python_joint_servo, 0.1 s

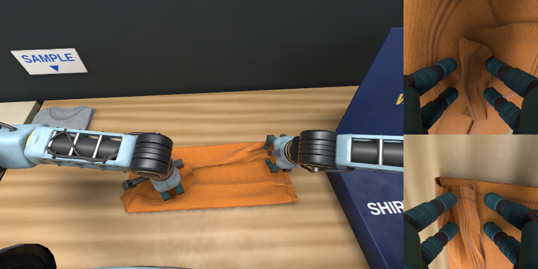R joints 96 57 -124 127 -136 56 78, 451 -183 827, 46 8 -89, -87 -15 -46, 27, tips 19 -22 131, 19 21 131, -19 22 131, -19 -22 131. L joints 66 47 -92 136 53 -90 -61, 333 120 832, 20 3 -98, 85 49 19, 28, tips 19 22 131, 19 -22 131, -19 -22 131, -19 23 131. Torso joints 669. Base. Head 6 54. Camera 125 7 1359, 58 6 -81, 10 -100 0
right.servo_j([1.667, 0.990, -2.156, 2.212, -2.370, 0.973, 1.363])
right.gripper.move(0.027)
right.move_thumb(0.019, -0.022, 0.131)
right.move_index(0.019, 0.021, 0.131)
right.move_middle(-0.019, 0.022, 0.131)
right.move_ring(-0.019, -0.022, 0.131)
left.servo_j([1.146, 0.814, -1.606, 2.367, 0.920, -1.574, -1.058])
left.gripper.move(0.028)
left.move_thumb(0.019, 0.022, 0.131)
left.move_index(0.019, -0.022, 0.131)
left.move_middle(-0.019, -0.022, 0.131)
left.move_ring(-0.019, 0.023, 0.131)
torso.move(0.669)
base.move(0.000, 0.000, 0.000)
head.move(0.100, 0.949)

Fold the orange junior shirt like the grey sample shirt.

right.servo_j([1.682, 0.987, -2.155, 2.215, -2.302, 0.992, 1.329])
right.move_index(0.019, 0.022, 0.131)
left.servo_j([1.144, 0.800, -1.594, 2.359, 0.962, -1.580, -1.058])
left.move_thumb(0.019, 0.023, 0.131)
left.move_middle(-0.019, -0.023, 0.131)
left.move_ring(-0.019, 0.023, 0.132)
head.move(0.100, 0.947)
